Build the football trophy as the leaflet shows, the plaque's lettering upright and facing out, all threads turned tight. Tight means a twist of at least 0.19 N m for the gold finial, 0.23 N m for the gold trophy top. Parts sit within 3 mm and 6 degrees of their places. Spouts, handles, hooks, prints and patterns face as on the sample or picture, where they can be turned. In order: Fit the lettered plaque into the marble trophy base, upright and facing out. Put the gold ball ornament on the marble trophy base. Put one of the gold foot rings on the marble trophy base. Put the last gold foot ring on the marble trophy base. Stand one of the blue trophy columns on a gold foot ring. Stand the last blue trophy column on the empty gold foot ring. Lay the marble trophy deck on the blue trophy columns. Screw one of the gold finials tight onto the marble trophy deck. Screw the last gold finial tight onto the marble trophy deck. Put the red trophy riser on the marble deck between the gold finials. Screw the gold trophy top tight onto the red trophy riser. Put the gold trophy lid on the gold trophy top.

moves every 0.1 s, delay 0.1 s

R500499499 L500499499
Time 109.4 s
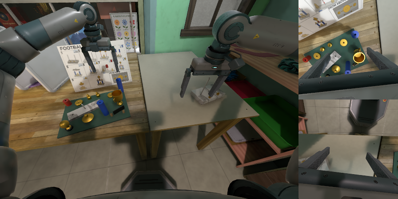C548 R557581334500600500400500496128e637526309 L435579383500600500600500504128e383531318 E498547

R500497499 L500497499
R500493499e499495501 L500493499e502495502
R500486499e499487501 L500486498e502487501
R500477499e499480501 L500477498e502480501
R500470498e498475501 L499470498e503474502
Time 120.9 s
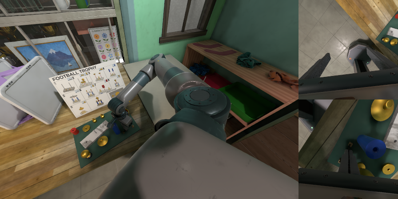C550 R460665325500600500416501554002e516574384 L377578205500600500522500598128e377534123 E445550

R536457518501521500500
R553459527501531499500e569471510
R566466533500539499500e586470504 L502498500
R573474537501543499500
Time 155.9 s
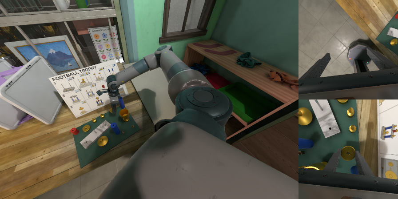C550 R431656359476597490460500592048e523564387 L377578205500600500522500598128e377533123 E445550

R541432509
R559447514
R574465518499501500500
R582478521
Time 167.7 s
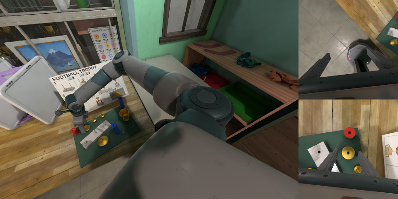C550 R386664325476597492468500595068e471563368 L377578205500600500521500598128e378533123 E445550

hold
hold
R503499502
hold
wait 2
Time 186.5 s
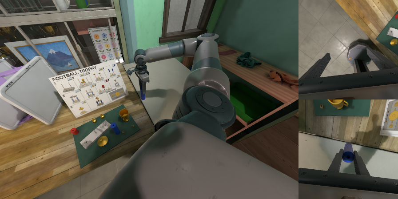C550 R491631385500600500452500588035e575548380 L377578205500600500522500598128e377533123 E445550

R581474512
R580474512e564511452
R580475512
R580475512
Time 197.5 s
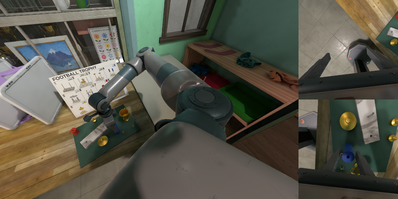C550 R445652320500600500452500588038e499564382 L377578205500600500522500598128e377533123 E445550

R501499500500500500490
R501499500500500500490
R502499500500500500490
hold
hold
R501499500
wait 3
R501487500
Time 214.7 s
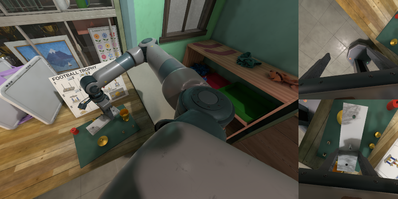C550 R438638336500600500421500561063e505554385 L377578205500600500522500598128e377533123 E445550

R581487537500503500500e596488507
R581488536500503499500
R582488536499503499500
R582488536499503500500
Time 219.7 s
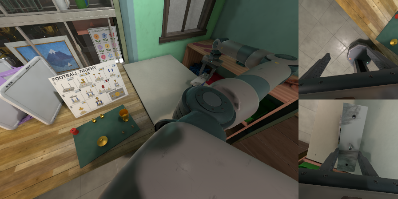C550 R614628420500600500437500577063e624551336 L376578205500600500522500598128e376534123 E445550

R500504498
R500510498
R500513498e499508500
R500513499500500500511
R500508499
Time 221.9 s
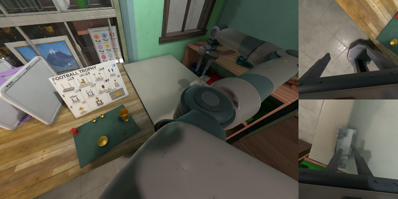C550 R596609414501600501432500573044e625547335 L376578205500600500522500598128e376533124 E445550

R419514472499491501500e492502514
R419516471499491501500e488503519
R418516471499491501500e485504524
R418516471499491501500
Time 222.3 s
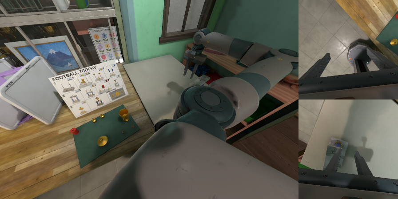C550 R571613406501600500425501566044e623548338 L376578205500600500522500598128e376534123 E445550

R418516471500491501500
R418516472500491501500
R418516471500491501500
R419516471499492501500e459502544
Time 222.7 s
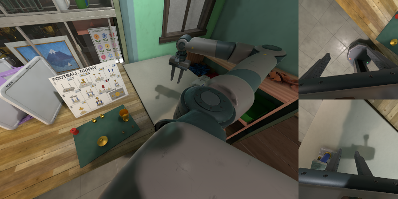C550 R546619398501600501419500559044e617548348 L377578205500600500522500598128e376534123 E445550

R419515471499492501500
R419515472499491501500
R419515472500491501500
R420515472500491501500
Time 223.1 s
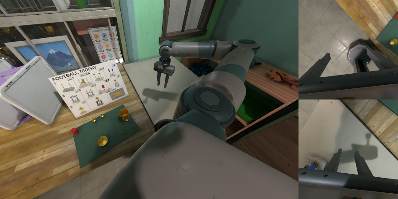C550 R521623389501600500414501551044e604548362 L377578205500600500522500598128e376533123 E445550

R420515471500491501500
R420515471500491501500
R419516471500491501500
R419516472500492501500e416504536
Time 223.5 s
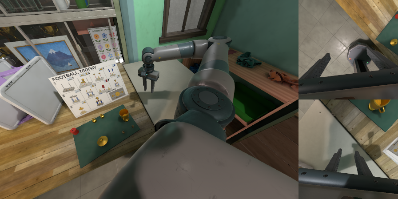C550 R497628381501600500410501543044e583548376 L377578205500600500522500598128e376533123 E445550

R420516472500492501500
R420515473500492501500
R420514472500491501500
R420515472500491501500
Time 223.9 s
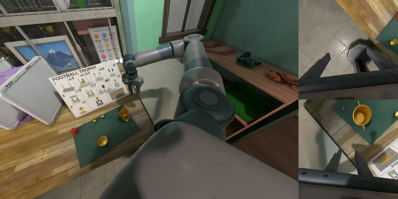C550 R472634372501600500406500535044e558550386 L377578205500600500522500598128e377533123 E445550

R420515472500491501500
R420515472500491501500
R420515472500491501500e410511494
R420515472500491501500e412509489
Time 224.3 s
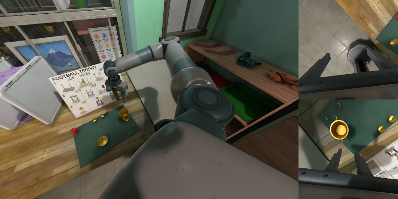C550 R447638364501600500403501526044e530554389 L377578205500600500522500598128e377533123 E445550

R420516472500492501500
R421518473500492501500
R428525475500492501500
R437533478500493501500
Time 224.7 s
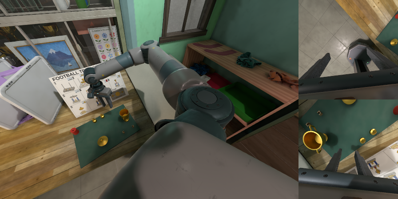C550 R426643357501600500402501518044e504557385 L377578205500600500522500598128e377533123 E445550

R455536484500495501500
R473535491
R488524496
hold
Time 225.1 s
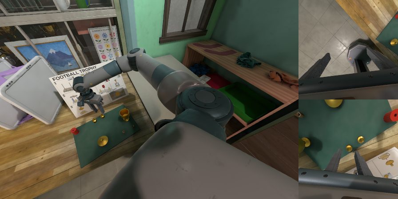C550 R409655350501600500401501512044e487564377 L377578205500600500522500598128e378533123 E445550

hold
hold
hold
hold
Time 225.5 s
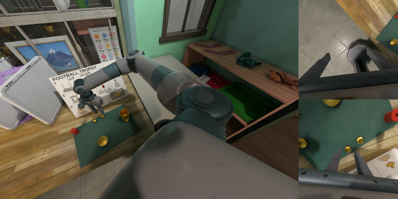C550 R408657350500600500401500512044e486566376 L377578205500600500522500598128e377533123 E445550

hold
R502500501
R503500502
hold
R503500501
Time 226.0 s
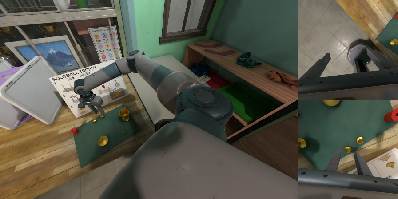C550 R408657350500600500401500512044e486566376 L377578205500600500521500598128e377533123 E445550

hold
hold
hold
R501508500
R501517501
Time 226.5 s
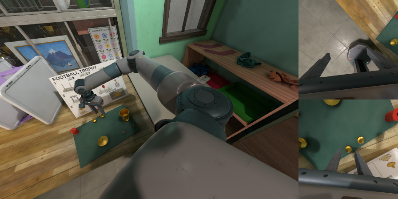C550 R408657351500600500401500512044e486566377 L377578205500600500522500598128e377533123 E445550

R501527501
R501531501
R501529500
R501523500
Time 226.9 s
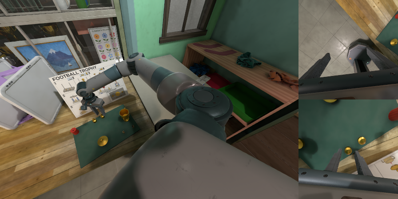C550 R408664351500600500401500512044e486570375 L377578205500600500522500598128e377533123 E445550

R501514500
hold
hold
R501500500501500500460
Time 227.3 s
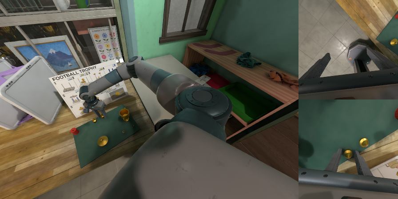C550 R408670351500600500401500512044e485573374 L377578205500600500522500598128e377533123 E445550

R501499500500500500460
R501499500500500500473
hold
hold
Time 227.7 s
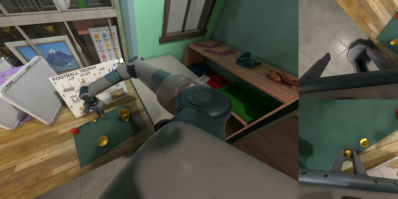C550 R408670351500600500401500511026e485573374 L377578205500600500522500598128e377533123 E445550

hold
R502487500
R503473501
R509453503
R520441506
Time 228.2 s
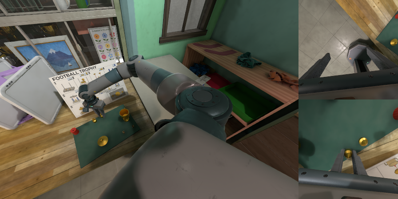C550 R408668351500600500401500512026e485572375 L377578205500600500522500598128e377533123 E445550

R538439512e538463523
R556447518e554465526
R570460524
R579471526
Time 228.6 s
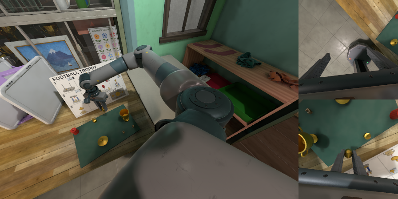C550 R419649355499600500401499512026e495561381 L377578205500600500522500598128e378533123 E445550

R583479528
R585482528
R585483528
R585483528
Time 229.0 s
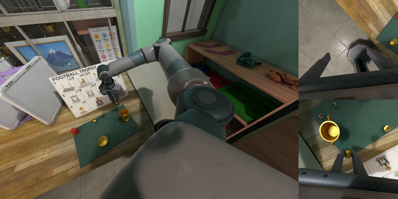C550 R440643362500600500401499512026e520556388 L377578205500600500521500598128e377533123 E445550

R585483527
R585483527
R585483527
R585484528
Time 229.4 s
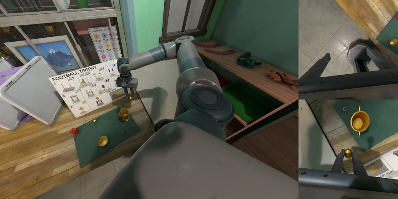C550 R469637373500600500401500511026e548552388 L377578205500600500521500598128e377533123 E445550

R584483528
R584483527
R584483527
R584483527
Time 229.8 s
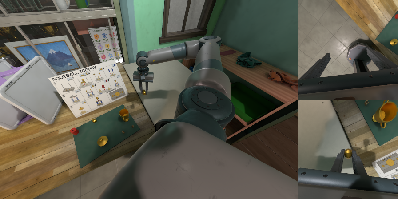C550 R491633381500600500401500511026e575550380 L377578205500600500521500598128e377533123 E445550

R584483527e568496455 Le499500501
R584483527e563499453
R583483527
R583483527
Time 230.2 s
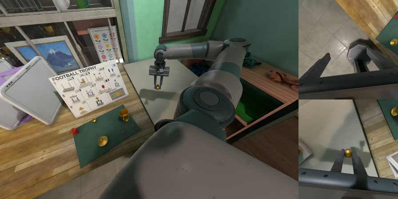C550 R517628390500600500401500511026e598548367 L377578205500600500522500598128e376534123 E445550

R584484526
R584483526e539499457
R584483527e533502460
R584483527
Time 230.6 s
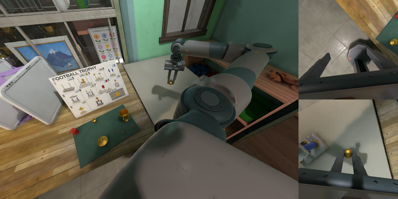C550 R545622400500600499401500511026e613548352 L377578205500600500522500598128e376534123 E445550

R584482527
R584483527e518498474
R584482527e514498479
R583482527e510498485
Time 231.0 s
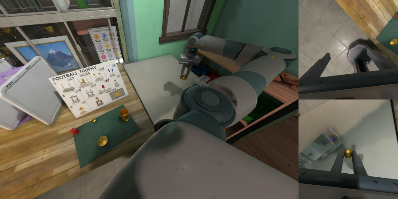C550 R567618408500600499401500511026e621548342 L377578205500600500522500598128e376534123 E445550

R583482527e507498489
R583483527e503497495
R584485527e500498501
R582491527501500499500
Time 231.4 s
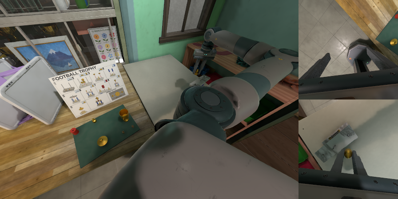C550 R596612418499600499401499511026e623547338 L376578205500600500522500598128e376534123 E445550

R574508524
R562525520
R543536514
R525536508e495511508 Le500500499
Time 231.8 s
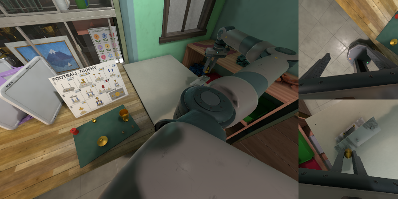C550 R618615425499600499401499512026e622547340 L376578205500600500522500598128e376534123 E445550

R511526504
hold
R501504499
hold
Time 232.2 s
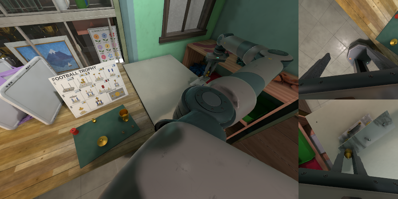C550 R622623427500600500401500511026e620550342 L376578205500600500522500598128e376534123 E445550

hold
hold
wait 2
R499498498
hold
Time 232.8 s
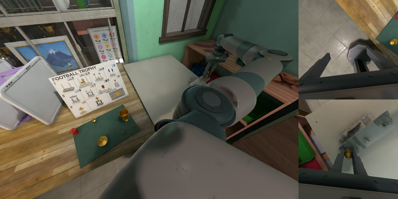C550 R622624427500600500401500511026e620550342 L376578205500600500522500598128e376533123 E445550

hold
hold
R499503498
R499508498500501500500
R499511498
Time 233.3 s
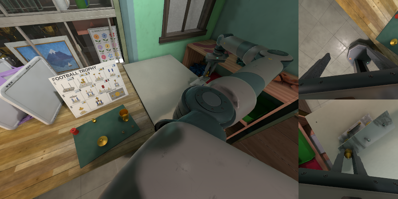C550 R622624427500600500401500511026e620550342 L376578205500600500522500598128e376533123 E445550

R500511499
R500507499
hold
hold
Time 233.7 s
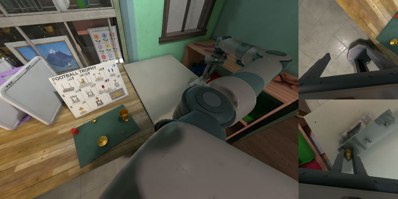C550 R622627427501600500401501512026e620551342 L376578205500600500522500598128e376533123 E445550

hold
R500501498500519501500
R500501498500539501500e500503500
R500501498500558500500
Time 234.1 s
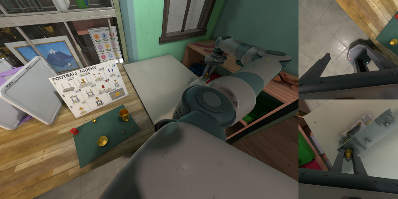C550 R622627427500600500401501515026e620551343 L376578205500600500522500598128e376534124 E445550

R500501498501568500500e501503500
R500501498501573500500
R500501498501575500500e501502500
R500501498501576500500
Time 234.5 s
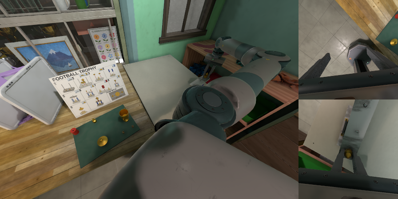C550 R622628427500600500424501564026e620551343 L376578205500600500522500598128e376534123 E445550

R500501498501576500500e501502500
R500501498501576500500
R500501498500576500500e500501500
R500501498500576500500
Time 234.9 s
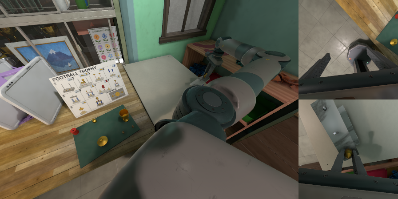C550 R622628427500600500502500600026e620551343 L376578205500600500522500598128e376534123 E445550

R500501498500576500500e501501498
R499501498500576500500
R499501498500576500500e501502499
R499501498500576500500
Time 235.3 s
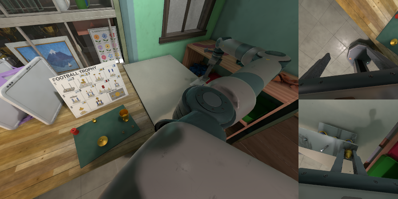C550 R622628427500600500573500568026e620551343 L376578205500600500521500598128e376534124 E445550

R499501498500577500500e501501499
R499501498500577500500
R499500498500576500500e500501501
R499500498500576500500
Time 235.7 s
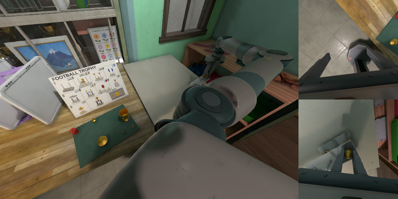C550 R622627427500600500600500504026e620550342 L376577205500600500522500598128e376534124 E445550

R499500498499576500500e499501501
R499500499499576500500
R499500499499576500500
R499500499500576500500e500500500
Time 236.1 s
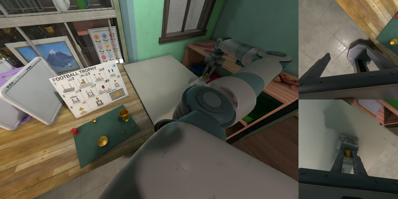C550 R621628427500600500565500424026e620551342 L376579205500600500522500598128e376534123 E445550

R499500499500576500500
R500500499500576500500e499501502
R500500499500576501500
R500500499500576501500e500500501
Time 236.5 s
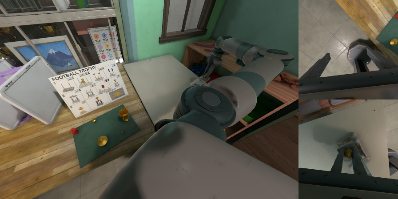C550 R622627427500600501501501400026e620550342 L376577205500600500522500598128e376533124 E445550

R500500499500575501500
R500500499500572501500e499501502
R500500499500565501500
R500500499500546501500
